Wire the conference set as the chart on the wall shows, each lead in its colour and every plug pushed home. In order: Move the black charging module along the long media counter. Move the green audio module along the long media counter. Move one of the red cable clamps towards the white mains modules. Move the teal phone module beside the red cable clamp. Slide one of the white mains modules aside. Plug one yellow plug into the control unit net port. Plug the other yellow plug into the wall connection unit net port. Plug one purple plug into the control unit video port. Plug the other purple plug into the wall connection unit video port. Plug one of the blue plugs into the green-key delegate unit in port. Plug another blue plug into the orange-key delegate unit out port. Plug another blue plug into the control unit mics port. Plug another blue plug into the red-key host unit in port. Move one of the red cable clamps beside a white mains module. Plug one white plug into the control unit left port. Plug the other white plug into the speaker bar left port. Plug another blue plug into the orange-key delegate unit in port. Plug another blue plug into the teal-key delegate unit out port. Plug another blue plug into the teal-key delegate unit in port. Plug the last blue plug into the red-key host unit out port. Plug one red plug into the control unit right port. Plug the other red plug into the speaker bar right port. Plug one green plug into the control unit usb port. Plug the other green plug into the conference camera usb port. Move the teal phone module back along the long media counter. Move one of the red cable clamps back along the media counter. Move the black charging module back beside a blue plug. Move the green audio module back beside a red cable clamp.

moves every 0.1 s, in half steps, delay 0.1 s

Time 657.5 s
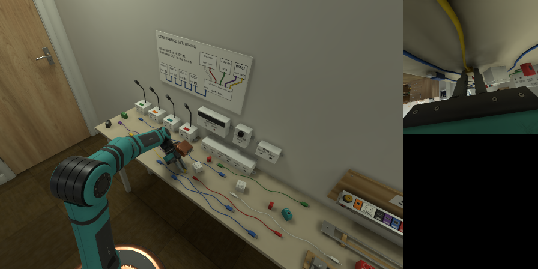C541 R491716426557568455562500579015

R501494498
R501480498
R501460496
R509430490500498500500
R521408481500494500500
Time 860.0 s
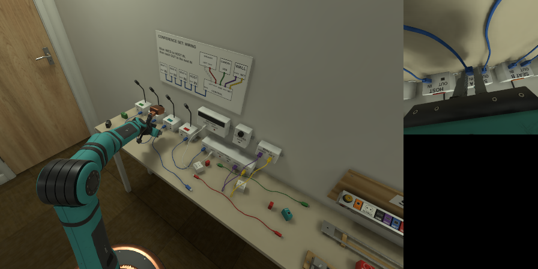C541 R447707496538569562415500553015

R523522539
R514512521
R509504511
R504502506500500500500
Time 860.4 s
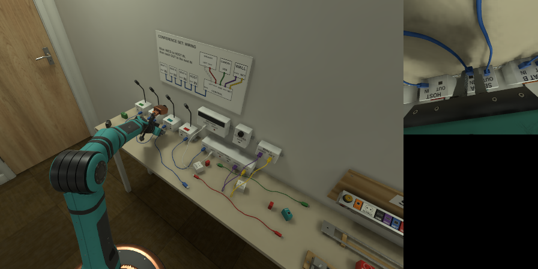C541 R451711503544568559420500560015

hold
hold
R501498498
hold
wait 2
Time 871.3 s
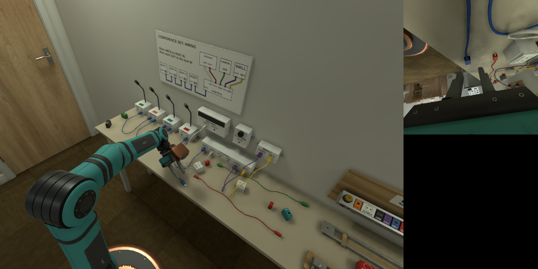C541 R488706410553568450570499572035

R506506489500502500500
R511518480500504500500
R515532473498506499500
R516542469498506499500
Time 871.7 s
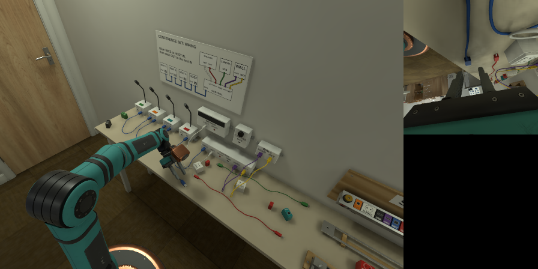C541 R489708409552568449571499571035

R512542476
R507534483
R502522492
R501514496
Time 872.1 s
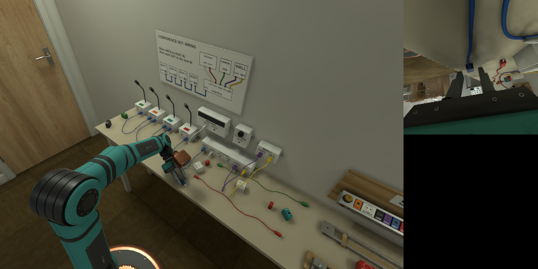C541 R491714406551568447572500569035

hold
hold
hold
R501498498500500500465
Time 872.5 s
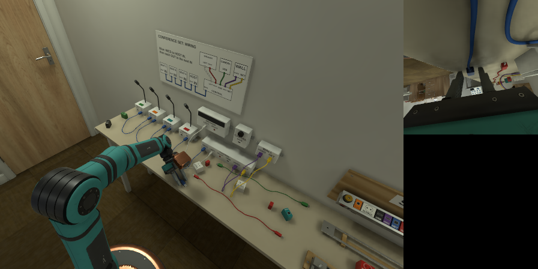C541 R491716406551568447572500569035

hold
hold
hold
R499488497
R499470497
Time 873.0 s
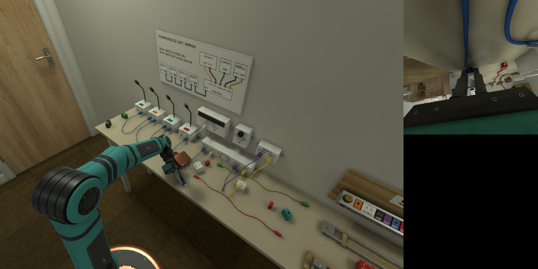C541 R491716406551568447572500569015

R494444504502496501500
R486418517502488501500
R471410537500476500500
R456418557500464500500
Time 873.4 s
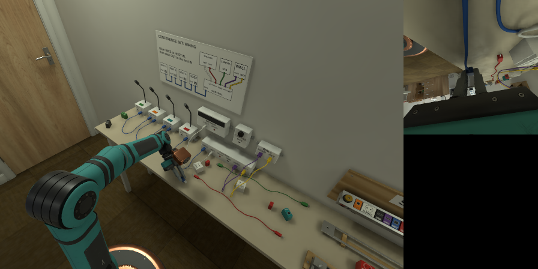C541 R490708407552568449570500571015

R443436572500454500500
R438450581500448500500
R435456584500446500500
R434458586500444500500
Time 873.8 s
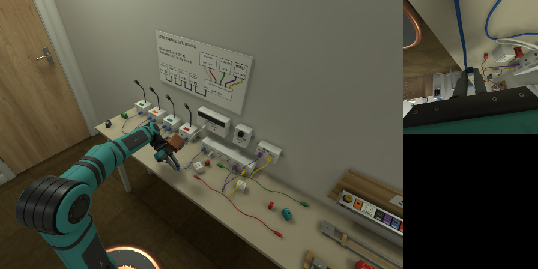C541 R482698418563568462552500586015

R434460588502444501500
R432460587502444501500
R432462587502444501500
R434462588502444501500
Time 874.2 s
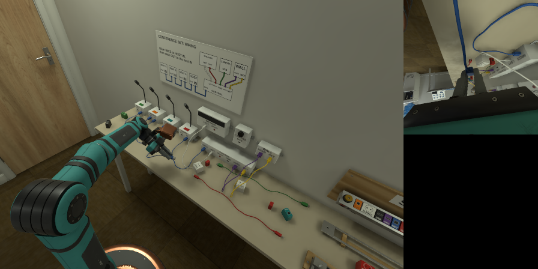C541 R471692431571568481525501597015

R440468588502446501500
R449476586502446501500
R458488583502444501500
R469498582502444501500
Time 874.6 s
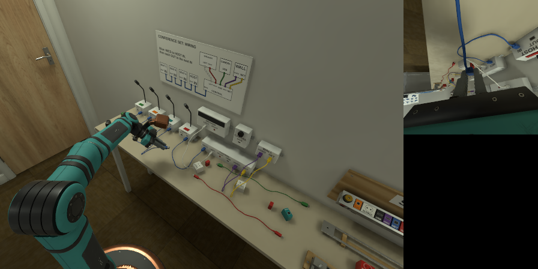C541 R462688445573568502497501600015

R482510582502444501500
R493520582502444501500
R504530579502444501500
R515540578502444501500
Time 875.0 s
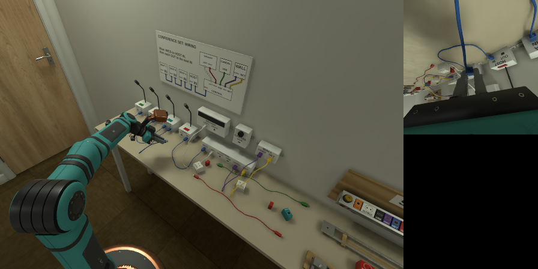C541 R459689458570568522469501595015

R522546576502444501500
R526554576502444501500
R530558575502444501500
R534560576502444501500
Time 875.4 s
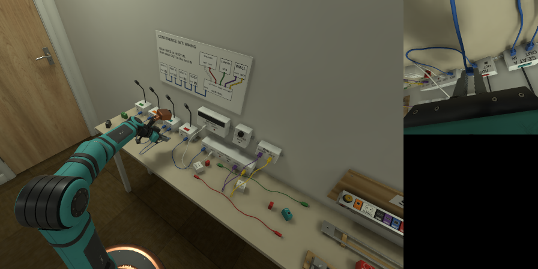C541 R462696470560568541443501582015

R538562577502450501500
R542562577502458501500
R540556565502470501500
R533542548
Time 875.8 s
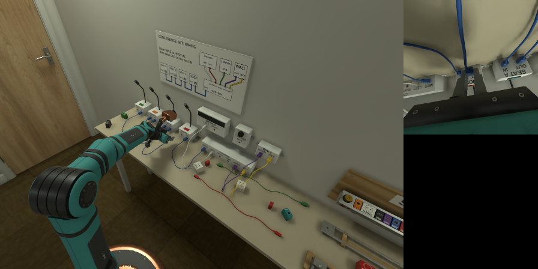C541 R468706482548568555424501565015

R524528529
R513514517
R508506509
R505502504
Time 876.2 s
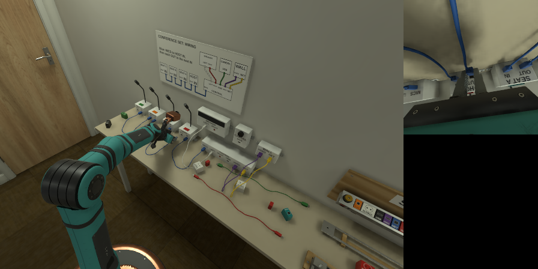C541 R471711487545568558421500561015

hold
R503498499
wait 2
R503496499
R506496502
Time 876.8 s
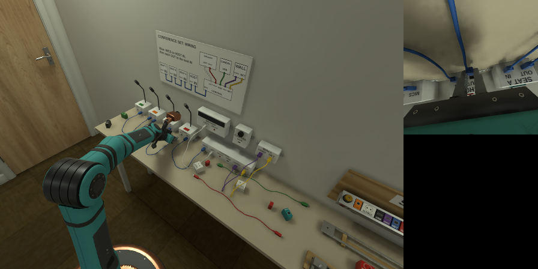C541 R472711488545568558421500561015

R509496505
R511496506
R511496506
R511496506
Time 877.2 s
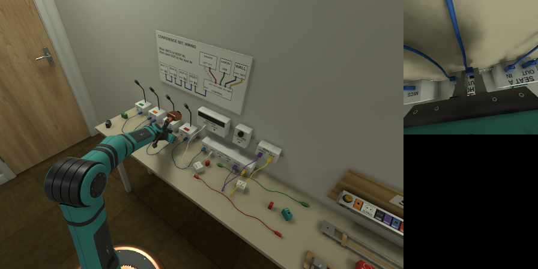C541 R473711489545568558421500561015

R510496507
R512496508
R512496508
R513496506
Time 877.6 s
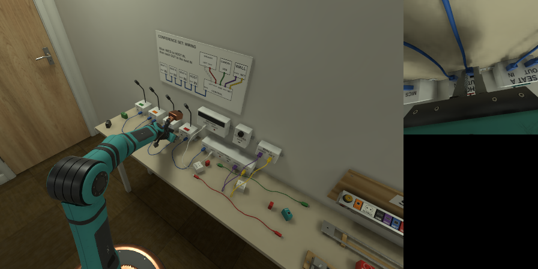C541 R475711490545568558421500561015

R511496506
R510496507
R510496507502498501500
R510496509
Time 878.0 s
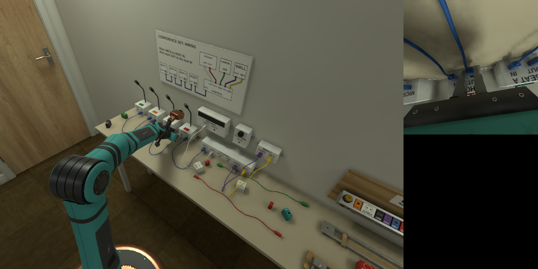C541 R476711492545568558421500561015

R510496509
R510496509
R510496509
R510496509
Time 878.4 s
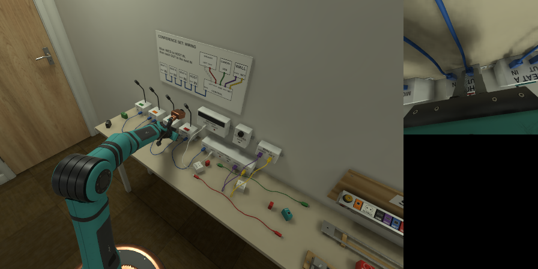C541 R478711493544568559420500560015

R509498511
R511498512
R511498512
R512498514
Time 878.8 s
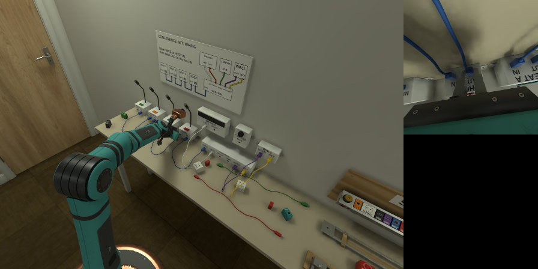C541 R479711494544568558420500560015

R512498514
hold
R501496498500500500500
R501498498503500499500
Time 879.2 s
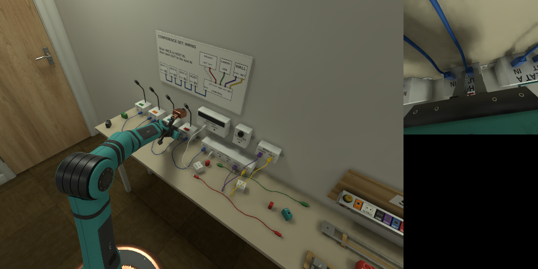C541 R479711495543569558420499560015

hold
hold
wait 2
R499496497
hold
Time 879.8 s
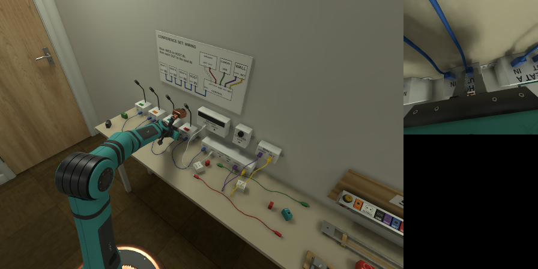C541 R479711495544568559420499560015

hold
hold
R501496498500500500515
hold
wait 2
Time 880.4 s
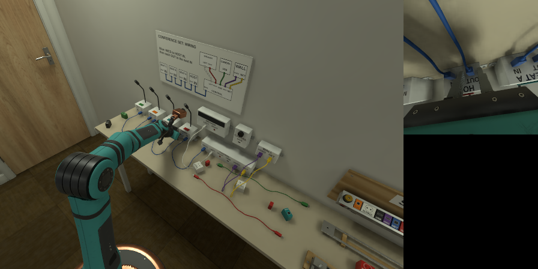C541 R479711495544568559420499560030

hold
R493488489
R484478478
R467464453501498498500
R449456431500496500500
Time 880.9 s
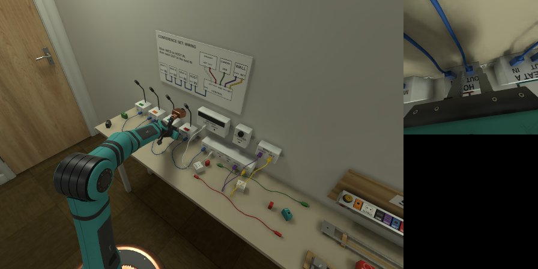C541 R478709494544568559420499560030

R429458408500492500500
R414472390500490500500
R405484379500486500500
R402492374500486500506
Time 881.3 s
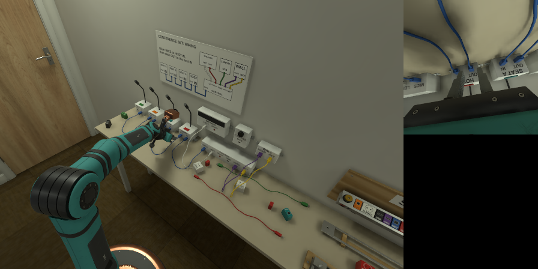C541 R468704481542568560418500557030

R400496373500484500500
R401498371499484502500
R403496370497482501500
R411492366497480501500
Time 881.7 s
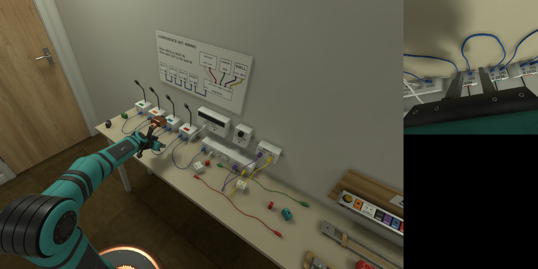C541 R453703462537567564414500550036

R438482373498476499500
R474470386500472500500
R507462399499470502500
R533456423499470502500
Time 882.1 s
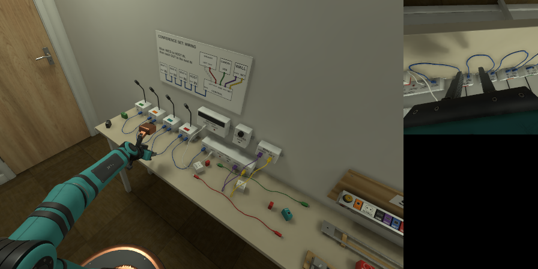C541 R444701443529568568408500539036

R553456441499472502500
R564454458500474500500
R572454466500476500500
R578452468501476498500
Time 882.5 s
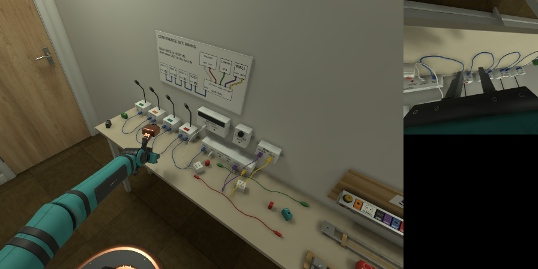C541 R452695434518568571403500526036

R581450470501474498500
R590446468501472498500
R602440466500468500500
R613434463500464500500
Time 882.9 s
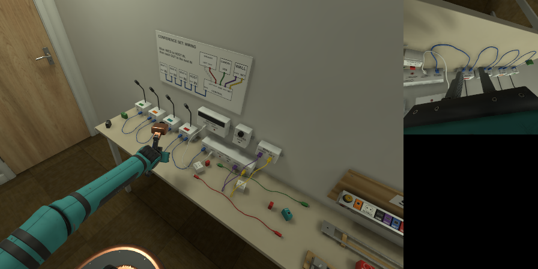C541 R465688429509568572401500512036

R620430459500462500500
R625428457501460498500
R629426453501460498500
R631434452501458498500
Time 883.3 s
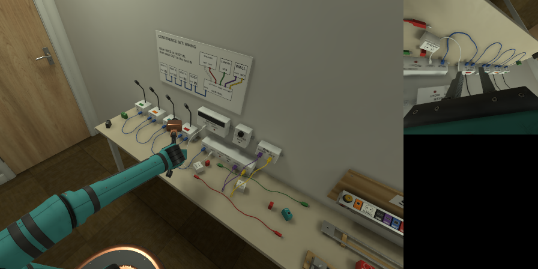C541 R483677424494568573400500493036

R634452451500456500500
R622492453500456500500
R601546461500460500500
R568598472498464499500
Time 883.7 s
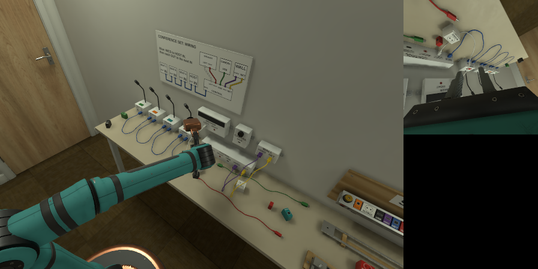C541 R503671417479568570404500470036

R537634483498472499500
R514646490498478499500
R502640494498484499500
R497618497
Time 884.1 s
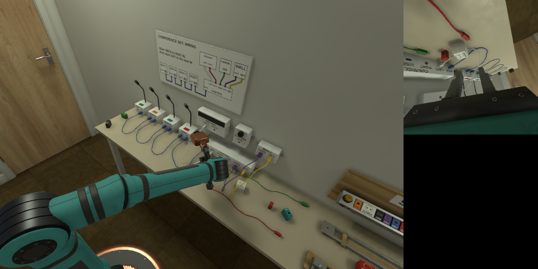C541 R509690414468568566410501456036

R497586497498494499500
R498554499500496500500
R498530499
R498518499
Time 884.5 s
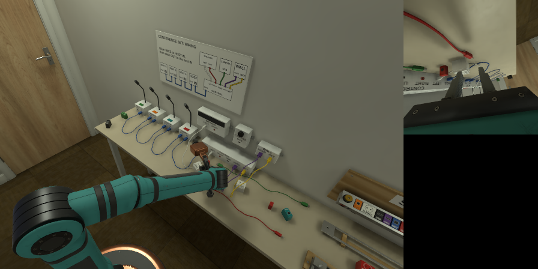C541 R509703414466568565412501453036

hold
hold
hold
hold
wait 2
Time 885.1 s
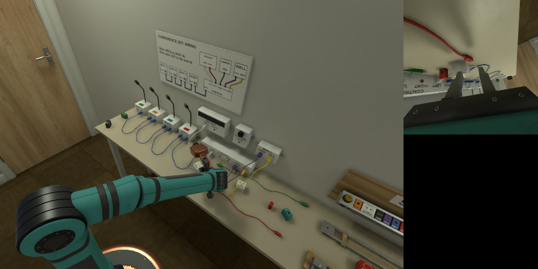C541 R509705414466568565412501453036

R498500499
R497500501
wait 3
R496506505500496500500
R492518512499494502500
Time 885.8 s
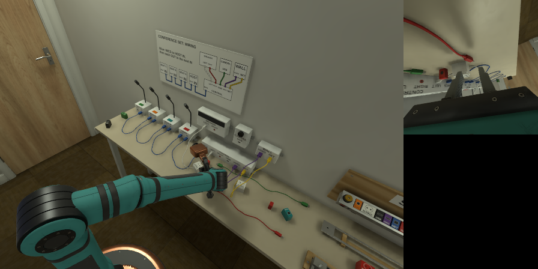C541 R509706414466568565412501453036

R489534520499490502500
R489544522499490502500
R491542516
R495534509
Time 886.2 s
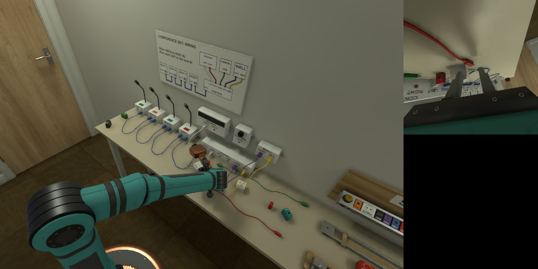C541 R508711417462568563414500449036

R497520503
R497512501
hold
R498502499
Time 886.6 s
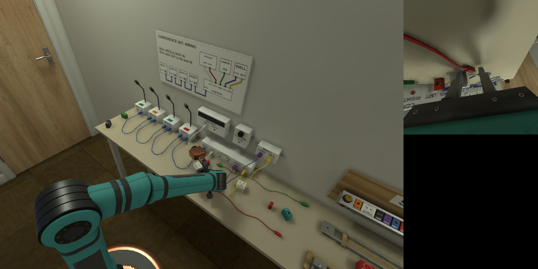C541 R507715418461568562415500448036

hold
R499498497500500500464
hold
hold
hold
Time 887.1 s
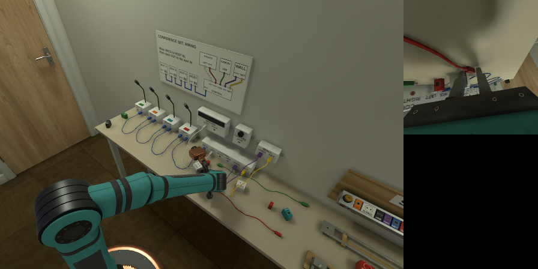C541 R507715418461568562415499448015

R500494500
R498480499
R498458499
R494426498501504498500
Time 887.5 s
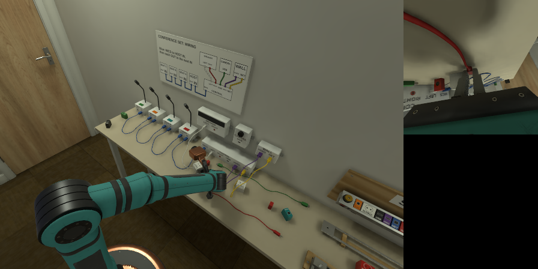C541 R507714418461568562415499448011

R490398497501510498500
R480374491500524500500
R473362487500536500500
R465356485500546500500
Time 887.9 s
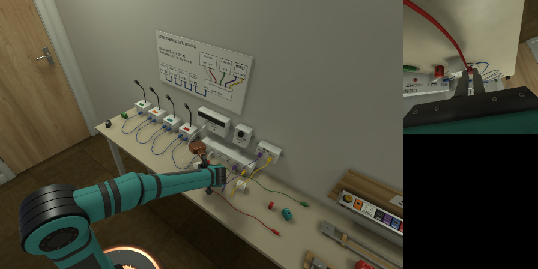C541 R506702417464568564413500451011

R461358483501550498500
R468372488501552498500
R480392496503554499500
R499424508503554499500
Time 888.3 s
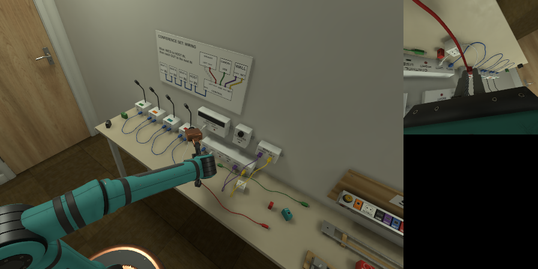C541 R501681415481569570403499474011

R519456521503554499500
R541494536501554498500
R560528549501554498500
R578558563501554498500
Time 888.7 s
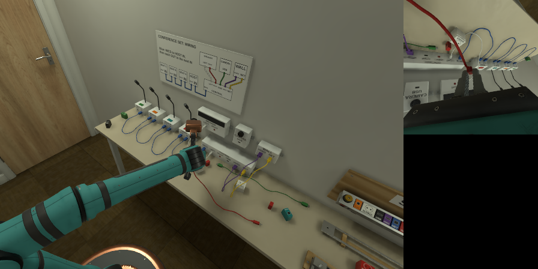C541 R503672417501569573400499502011

R589580571501554498500
R596592575501554498500
R597598576501554498500
R596602575501554498500
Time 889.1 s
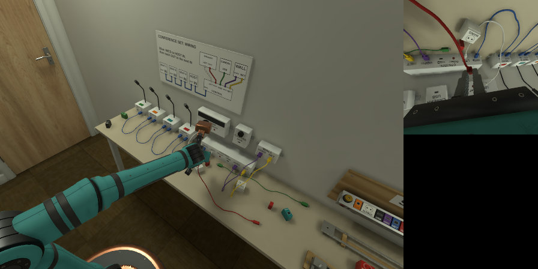C541 R515682428521569569405499530011

R590604571501550498500
R575604560501540498500
R556598548501528498500
R534580530501516498500
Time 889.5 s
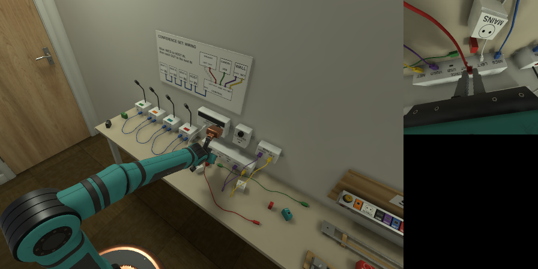C541 R529698439539569561416499554011

R518558516
R508536507
R503520503
R502512501
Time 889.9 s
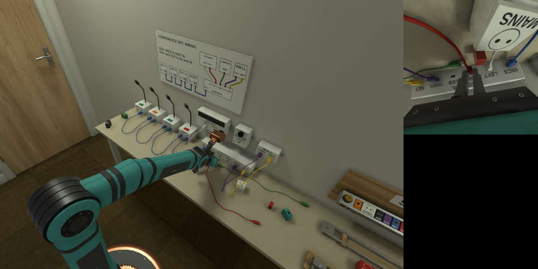C541 R534709443544568558420500560011

hold
hold
hold
hold
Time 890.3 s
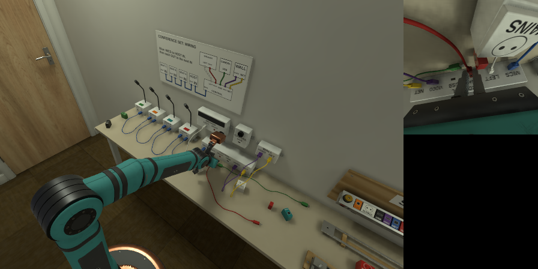C541 R534710443544568558420500560011

R500498500
R503498503
R507496504499500502500
R510496507
R510496507499502504500
R510496507
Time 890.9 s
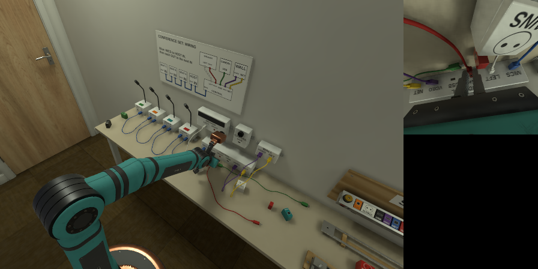C541 R535710444543569558420500560011

R510494507
R510494507
R510496509
R510498509
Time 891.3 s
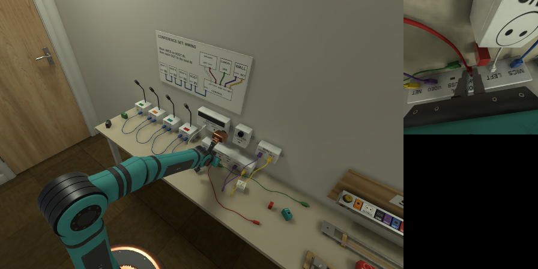C541 R537710445543570557421499561011

R510498509
R510498509
R509496511
R508498513
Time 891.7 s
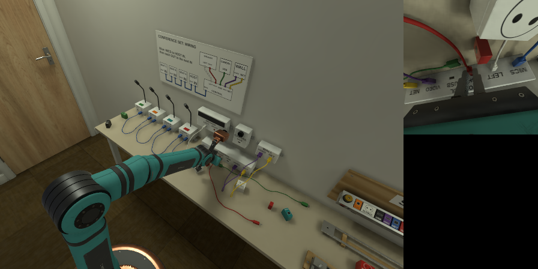C541 R538710446543570557421499561011

R508498513
R510498514500500500500
R510498514
R512498516
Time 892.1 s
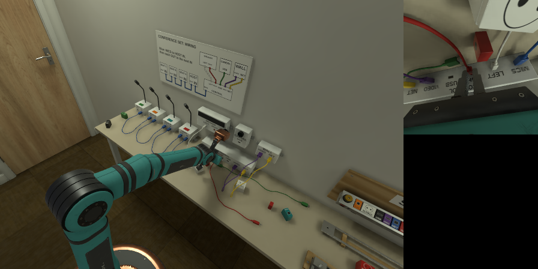C541 R539710448543570557421499561011

R512498516
hold
R506498508
R503498505
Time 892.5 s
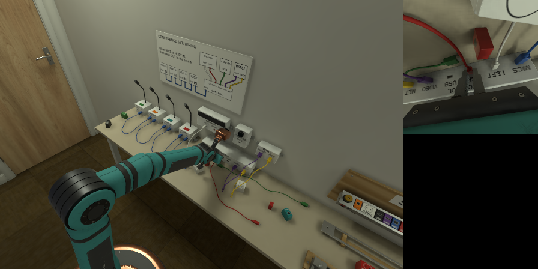C541 R540710449542571556421499561011

R501498504
hold
hold
R498498499500500500500
hold
